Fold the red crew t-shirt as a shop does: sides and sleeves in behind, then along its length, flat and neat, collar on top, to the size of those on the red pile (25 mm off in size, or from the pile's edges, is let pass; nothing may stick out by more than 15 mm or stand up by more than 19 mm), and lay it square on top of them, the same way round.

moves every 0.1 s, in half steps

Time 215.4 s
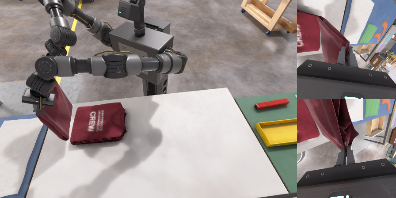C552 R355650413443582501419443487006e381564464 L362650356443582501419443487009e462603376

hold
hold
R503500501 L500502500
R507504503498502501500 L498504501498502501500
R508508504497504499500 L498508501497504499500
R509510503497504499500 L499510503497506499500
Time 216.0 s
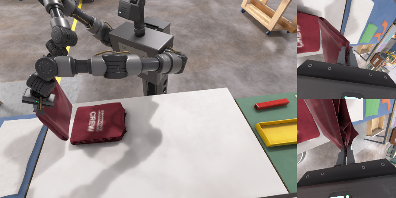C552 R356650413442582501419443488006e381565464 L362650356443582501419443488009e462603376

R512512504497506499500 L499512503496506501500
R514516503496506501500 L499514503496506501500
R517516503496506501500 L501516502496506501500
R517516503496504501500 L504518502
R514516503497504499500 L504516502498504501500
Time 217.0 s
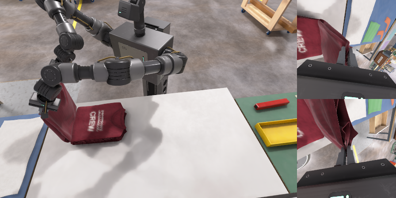C552 R361658414443582501418443496006e381567459 L364658357442582501418442496009e466605369

R514514503 L514514503
R516512502 L517510503
R518510502 L520510501
R522508500 L524508500
R524506500 L526508499502500499500
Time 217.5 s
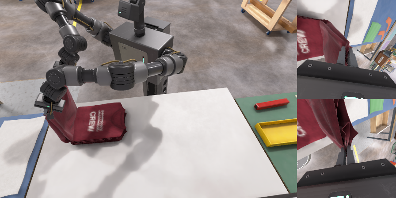C552 R366661414443582501418443496006e382567456 L368661357442582501418442496009e471606364

R524506500 L529506500
R526506502501498502500 L529506500502498499500
R526508502 L530508501
R527508501e522496485 L530508501
R527510501502500499500e520498487 L530510501
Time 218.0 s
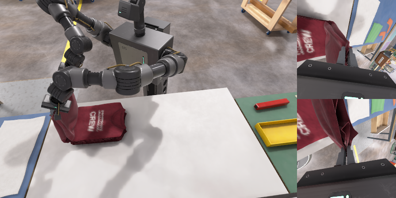C552 R372663415442582501418442495006e386567453 L375663358443582501418443495009e477606358

R527512501502498499500 L530512501503498501500e529496478
R529514500 L532514500e526498478
R529514500501498497500 L532514500502498499500
R529516500 L532516500
R529518500 L532518500501498497500
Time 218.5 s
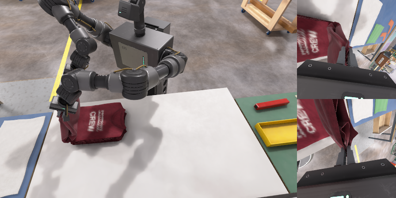C552 R378666415444583501418444493005e390568449 L382666358443582501418443493009e484606352

R529520500502498499500 L533518499
R529518500501498497500 L532518500501500497500
R529518500 L533518499502500496500
R527518501501500497500 L530520501
R527520501 L529518500501498497500
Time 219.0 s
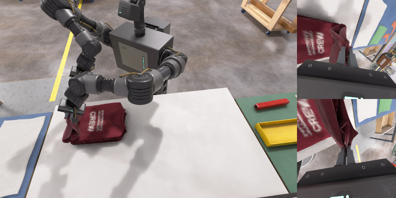C552 R384671415445583501417445492005e393570444 L389671358445583501417445492009e489608348

R527520501502498496500 L529520500501498497500
R526520499 L529520500
R524520500501498497500 L529522500501498497500
R524522500 L527522501
R524522500501498497500 L529522500501498497500
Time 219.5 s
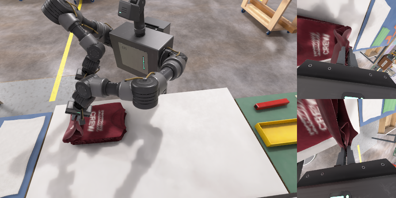C552 R391676415446584501416447491005e396572439 L396676358446584501416447491009e493610344

R524522500 L527522501
R524524500501500497500 L526522499502500496500
R524524500501500497500 L526522499
R524524500501498497500 L527524501502498496500
R524524500501498497500e517510482 L527524501501498497500
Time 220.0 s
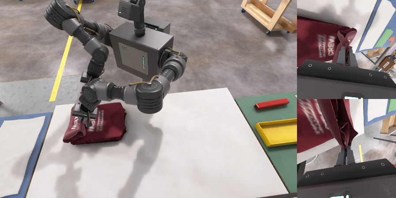C552 R397682415448586501415449490005e398576434 L403682358448586501415449490009e497613341

R523524502501498497500 L524522500501498497500
R522522500501500497500 L524522500501500497500
R522524500501500497500 L526524502501500497500
R523524499501500497500 L526524499501498497500
R524524500501498497500 L524524500501498497500
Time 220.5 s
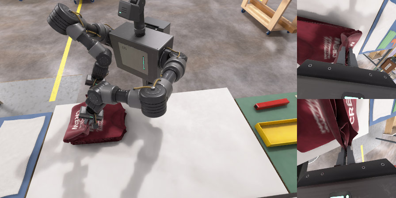C552 R402688415450587501414451489005e402580429 L409688358450587501414451489009e501616339

R524524500501498497500 L524524500501498497500e513502494
R523524502501498497500 L524524500501500497500e511502495
R523526502501498497500 L524524500501500497500e510510493
R522524500499498496500 L526526502501500494500e512512492
R522526500 L524526500
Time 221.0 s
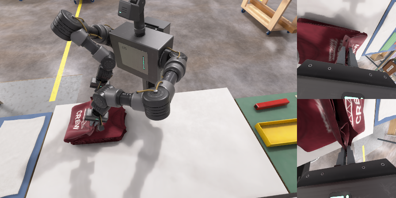C552 R408694415452588500413453488005e405584424 L415694358453588501413453488009e504618337

R522526500501500497500 L524524500501498497500
R523526502501500497500 L524524500501498497500
R523524502502500496500 L524526500501498497500
R520522501 L522524500499500496500
R516520502501498497500 L518522502
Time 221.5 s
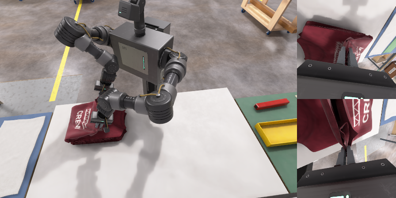C552 R413700415455589501412455487005e408589420 L420700358455589501412455487009e506621336

R513518501 L514516500501500497500
R511514502498500497500 L513514501501498497500
R507510500 L510508500
R506506501 L506506501
hold
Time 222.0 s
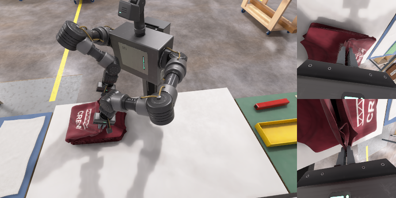C552 R415703415456590500411456488005e409592418 L423703358456590500411457487009e507622335

hold
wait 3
R502502499 L503500501
R504504499502500499500 L506504501
R508508502 L510508500
R511510502 L512512499502500499500
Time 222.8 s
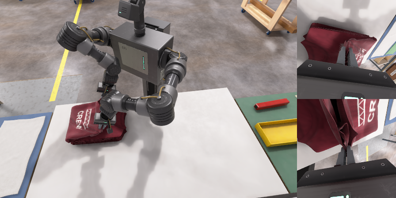C552 R416704415456590501411457487005e409593417 L424704359456590500411457487009e508623335

R514514500499498498500 L516514499501500497500
R516516499e503522486 L517516500
R517518500501498497500e497530485 L518518502501500497500
R517520500501500497500e494534484 L518520502501500497500
R516520502501500497500 L517520500
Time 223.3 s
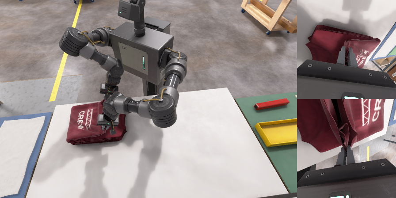C552 R420708415458591501410458487005e410599414 L427708359458591501410458487009e510625334

R516520502 L517518500501498497500
R517518500501500497500 L517518500501498497500
R517520500 L517520500499500496500
R516520502499500496500 L516520502
R514522503 L516520502499500496500
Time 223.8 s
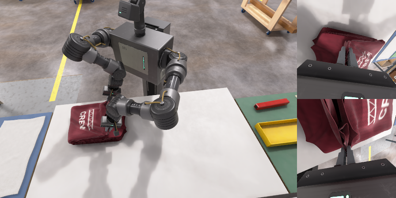C552 R423712415459591501409460487005e412604411 L431712359459591501409460487009e511628333

R514520503499500496500 L516522502
R514520500 L514522500499500496500
R513518501501500497500 L513520501
R510518500 L510516500501500497500
R507512500501500497500 L507512500
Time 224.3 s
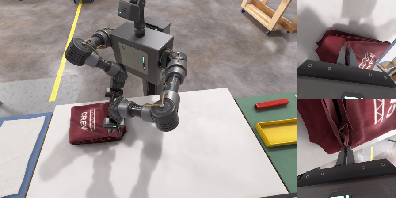C552 R427717416462592501408462487005e413608409 L434718359462592501408462487009e512631333

R506508501 L504508499
R503504501
L503500501
hold
hold
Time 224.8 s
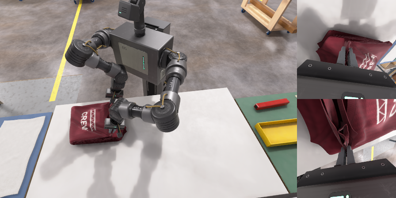C552 R427719416462593501408463487005e413609409 L435719359462593501408462487009e512632332

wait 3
R503500501
R506500501 L503500501
R508500502 L506500501
R511500502 L507500500
R513500501 L507500500
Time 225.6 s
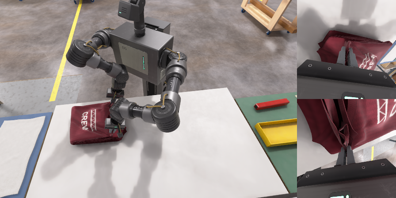C552 R429719416462593501408463487005e414610409 L436719359462592501408462487009e513632332

R513500501 L507502500
R511500502 L506502501
R511500502 L506502501
R511502502 L506500501
R511502502 L508500502
